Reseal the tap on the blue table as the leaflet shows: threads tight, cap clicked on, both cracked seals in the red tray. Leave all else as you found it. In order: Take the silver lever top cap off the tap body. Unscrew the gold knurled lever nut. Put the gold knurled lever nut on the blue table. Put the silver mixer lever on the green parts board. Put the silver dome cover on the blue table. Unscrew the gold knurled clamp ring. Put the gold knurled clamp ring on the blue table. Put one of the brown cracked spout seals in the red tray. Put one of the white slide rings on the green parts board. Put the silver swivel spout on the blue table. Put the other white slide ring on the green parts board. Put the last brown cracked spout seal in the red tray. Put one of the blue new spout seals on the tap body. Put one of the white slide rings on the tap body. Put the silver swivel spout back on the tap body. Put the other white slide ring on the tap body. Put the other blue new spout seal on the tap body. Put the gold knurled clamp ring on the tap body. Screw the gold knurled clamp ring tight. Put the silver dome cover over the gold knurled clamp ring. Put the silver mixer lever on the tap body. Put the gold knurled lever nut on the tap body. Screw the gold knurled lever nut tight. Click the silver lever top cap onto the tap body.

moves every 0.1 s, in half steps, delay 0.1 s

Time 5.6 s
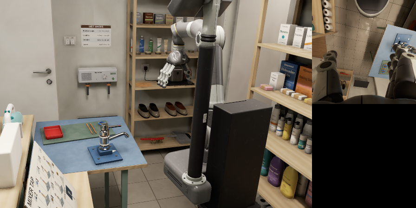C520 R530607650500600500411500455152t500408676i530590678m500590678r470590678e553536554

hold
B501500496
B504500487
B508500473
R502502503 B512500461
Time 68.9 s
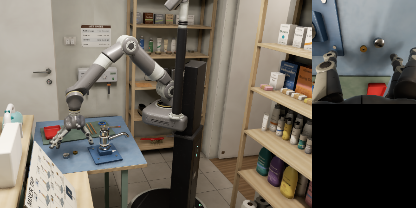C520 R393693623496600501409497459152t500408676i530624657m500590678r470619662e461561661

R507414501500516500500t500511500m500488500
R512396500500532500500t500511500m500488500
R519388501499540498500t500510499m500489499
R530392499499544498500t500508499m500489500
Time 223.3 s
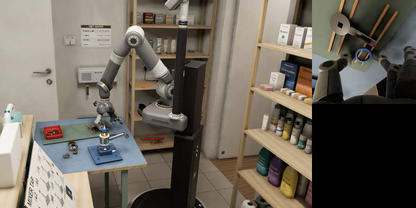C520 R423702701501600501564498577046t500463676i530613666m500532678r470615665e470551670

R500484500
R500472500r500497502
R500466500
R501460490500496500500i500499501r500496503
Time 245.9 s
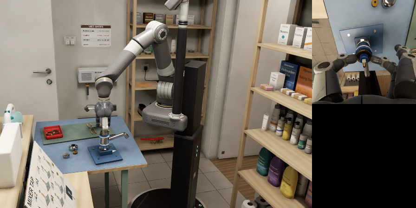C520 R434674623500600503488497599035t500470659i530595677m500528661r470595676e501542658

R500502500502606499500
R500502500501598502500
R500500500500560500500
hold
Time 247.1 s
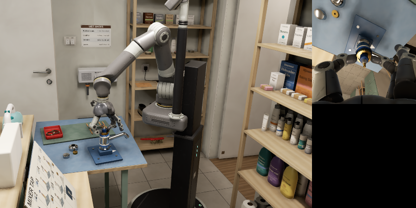C520 R434674623502600502571497571035t500470658i530595677m500528661r470595676e503543653

R501500502500412500500t500495500m500505500
R499500503500396500500i500502499m500505500r500502499
R500500500500392500500t500498500i500515492m500502500r500514493
R500500500500392500500i500519489r500520489e494496517
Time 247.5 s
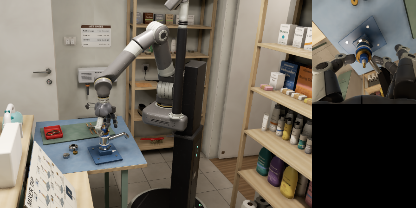C520 R434674623500600504513496599044t500465658i530595676m500533661r470596675e501542657

R500498500500394500500i500519488r500517490
R500498500500396500500i500516489m500499499r500515489
R499500503500396500500i500512491r500511491
R501500502500400500500i500508493r500509493
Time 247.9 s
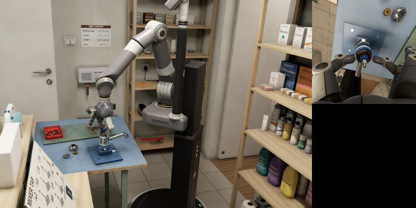C520 R434674623498600503435496576045t500465658i530619662m500533660r470617663e499541661

R500498500499402498500
R500500500499404498500i500504496
R500500500500404500500i500503497
R500500500500404500500i500503497
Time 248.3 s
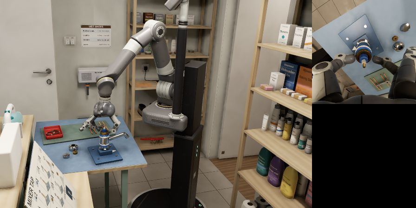C520 R434674623497600500400497509044t500465658i530620661m500532660r470624657e497540665

R500500500500406500500i500503497
R500500500500406500500i500503497
R501500502500408500500i500506494e496498509
R501500502500408500500
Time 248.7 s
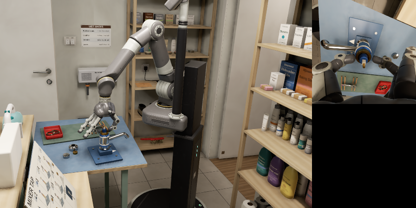C520 R434674622497600498421496439044t500465658i530618663m500532660r470624657e495540669

R500500500499406498500
R498500501499408498500
R498500501500408500500
R500498500500406500500i500506495
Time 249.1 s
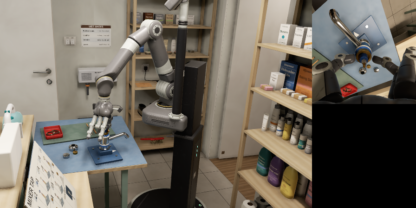C520 R434674623500600496482496402044t500465658i530619662m500532660r470624657e493540671

R500498500500406500500i500503497
R500500500500406500500i500503497
R500500500500404500500i500503497
R500500500500404500500e490504503
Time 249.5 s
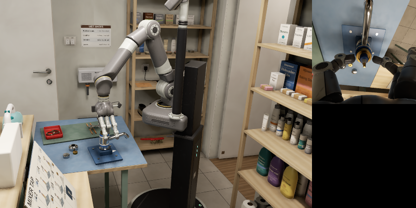C520 R434674622502600497553496416044t500465658i530622659m500532660r470624657e490540674

R500500500500402500500t500501499m500497500
R502500499500400500500t500503499m500495500
R501500502500404500500
R500500500500436500500t500506500m500495500
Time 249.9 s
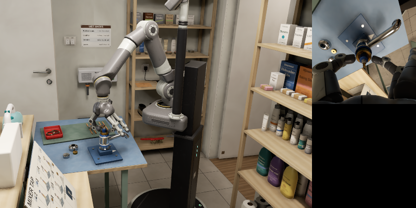C520 R434674623503600499597496477040t500466658i530624657m500529660r470624657e487541675

Rm500495500
R500500500500502500500t500505500m500500501
R500500500500510500500t500500499m500497499
R500502500500540500500t500504497i500495504m500490495r500496504
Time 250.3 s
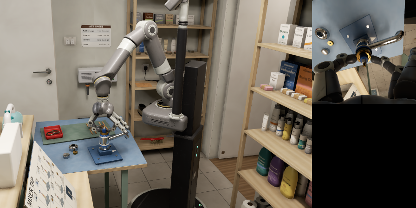C520 R434674622504600500600496494035t500469658i530624657m500528661r470624657e486542676

R501502502500578500500t500508496i500493506m500483492r500493506
R501500502500598500500t500511496i500493506m500481491r500493506
R500500500500602500500t500512496i500492506m500480491r500492506
R501500502500600500500t500512495i500492506r500492506e515496487
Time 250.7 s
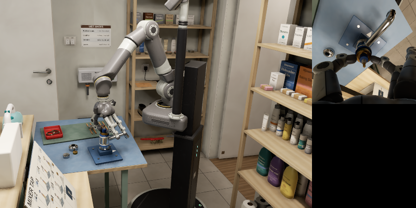C520 R434674622503600498578497438035t500469658i530618662m500527660r470618663e488541675

R501500502500598500500i500492506r500492506
R501502502500596500500i500492505r500492505
R501502502499596498500i500492505r500492505
R500502500499596498500i500492505
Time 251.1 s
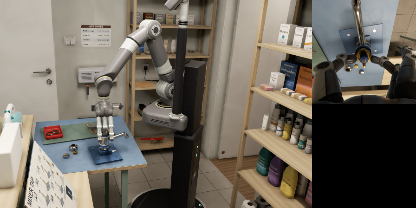C520 R434674623500600497514497401035t500469658i530608669m500527661r470608670e491540673

R500502500500594500500i500492505m500480490r500493504
R500502500500592500500
R500502500500592500500
R502502499500592500500r500497501
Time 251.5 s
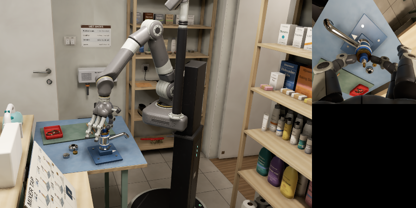C520 R434674623499600497443497418035t500469658i530600674m500527661r470601674e493540671

R502502499500592500500e515500482
R502502499500594500500i500499500r500497501
R502502499501596502500r500496501
R500502500501596502500
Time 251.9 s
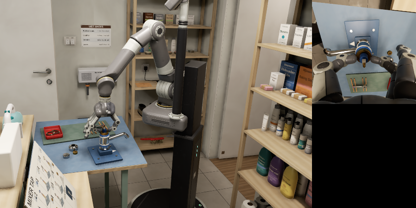C520 R434674623497600499403497477035t500469658i530598675m500527661r470598675e496540667

R499502498500596500500i500498501r500498501
R499502498500598500500
R499502498500600500500
R499502498500602500500
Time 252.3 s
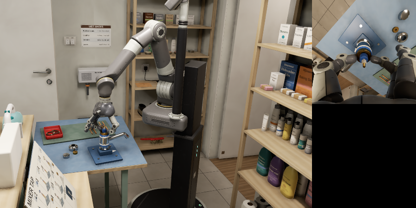C520 R434674623497600502414497551035t500469658i530597676m500527661r470595676e498540664

R499502498501602502500e511506475
R499502498501602502500
R499502498500604500500
R499502498500606500500
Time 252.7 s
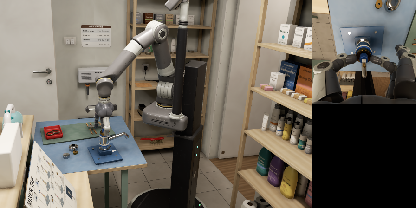C520 R434674623499600503477497597035t500469658i530596676m500527661r470595676e500542660

R499502498500606500500
R497502499500606500500e514510472
R497502499502598499500
R498500501502560499500
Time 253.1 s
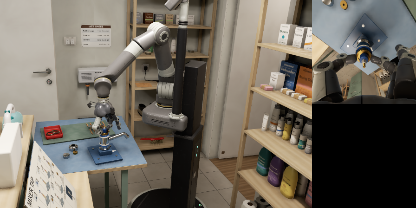C520 R434674623502600503556497583035t500469658i530596676m500527661r470595676e502543655

R498500501500520500500
hold
hold
R498502501500500500500t500509497i500499500m500484493
R498502501500502500500t500503499m500494498
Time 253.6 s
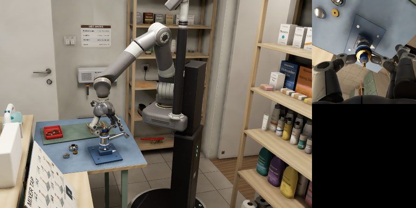C520 R434674623503600502570497572035t500469658i530596676m500527661r470595676e503544653

R498500501500504500500t500499500i500501500m500501500
R498502501500496500500t500498500i500501500m500502500
R498502501500456500500t500496500m500504500
R500500500500412500500t500495500m500505500
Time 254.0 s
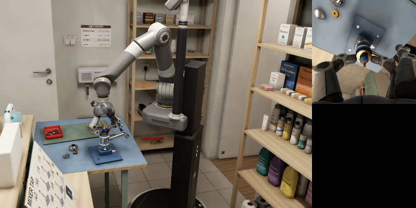C520 R434674623502600502570497572036t500469658i530597676m500528661r470595676e503544653

R500498500500394500500t500497500i500505497r500505497
R500498500500392500500i500515491r500516491
R502500499500394500500i500517490r500517491
R503500501500394500500i500516490r500516490
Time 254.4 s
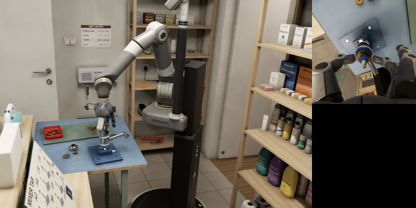C520 R434674623500600504501496600044t500465658i530601673m500533661r470600674e501542657

R501500502500394500500i500515489r500514490
R501500502500398500500i500511491r500512491
R500500500500400500500r500509493
R500498500499402498500t500501500i500503497
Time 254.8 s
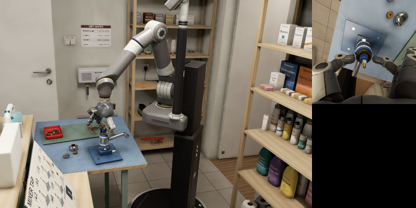C520 R434674623497600503428496569045t500465658i530621660m500533661r470620661e499541662

R498498501499404498500i500503497r500501499
R498500501500404500500i500504496r500502498e495498512
R500500500500404500500
R502500499500406500500
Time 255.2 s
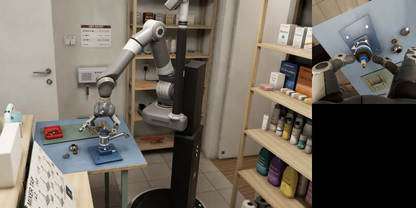C520 R434674623496600500400496499044t500465658i530621660m500533661r470622659e497540666

R500500500500406500500i500505496r500503497
R500500500500406500500
R500500500500408500500i500503497
R501500502499408498500
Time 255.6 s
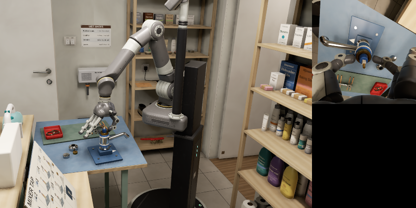C520 R434674622497600498427496432044t500465658i530624657m500533661r470623659e495540669

R499500503499408498500
R498500501500406500500
R500500500500404500500e490502503
R502500499500404500500
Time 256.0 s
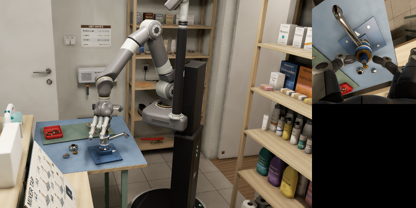C520 R434674623500600496492496400044t500465658i530625656m500533661r470622659e492540672

R502500499500404500500
R498500501500402500500
R498500501500402500500
R500500500500402500500t500506500m500495499r500502498
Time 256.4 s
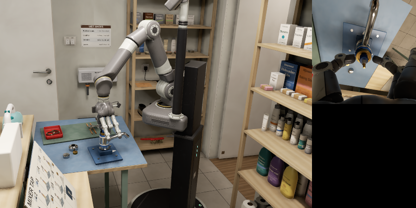C520 R434674623502600497563496422044t500465658i530625656m500533661r470622659e489541674

R502500499500402500500m500494499
R500500500500406500500t500506500
R500500500500440500500t500499500m500495500r500503497
R500500500500482500500m500495500
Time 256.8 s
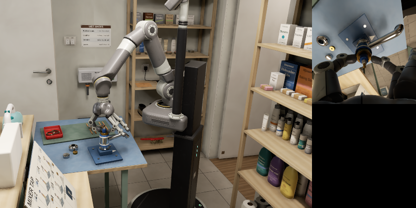C520 R434674623504600500599496487035t500470658i530625656m500528660r470621660e486542676

R502500499500502500500t500501499i500499501m500497499r500503497
R500500500500510500500t500507497i500494505m500489495r500500499
R498500501500544500500t500512495i500493506m500483491r500497503
R498500501500580500500t500513494i500493506m500480489r500494505
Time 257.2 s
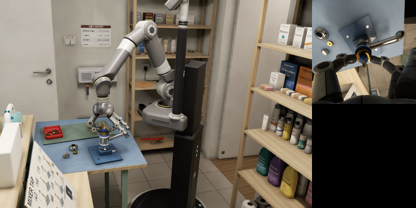C520 R434674622504600500600496493034t500469658i530624658m500527660r470620661e485542676

R498500501500596500500t500514494i500492506m500478489r500494505e517496486
R500500500500598500500i500492506r500493505
R500500500500598500500i500492506r500494504
R500500500500598500500i500492505r500496503
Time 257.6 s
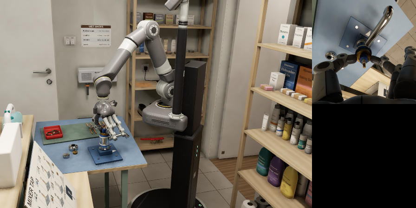C520 R434674622502600498572497431034t500469658i530614665m500527660r470613667e489541674

R500500500500598500500t500514494i500492505r500495503
R500500500500598500500i500492505
R500500500500594500500i500492505r500498501
R500500500500590500500i500493504r500497501
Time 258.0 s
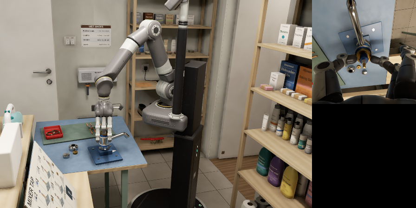C520 R434674622500600497504497400034t500469658i530605671m500527660r470606671e491540672

R500500500500560500500i500496502r500496502
R500500500498522501500
Ri500498500r500495503
hold
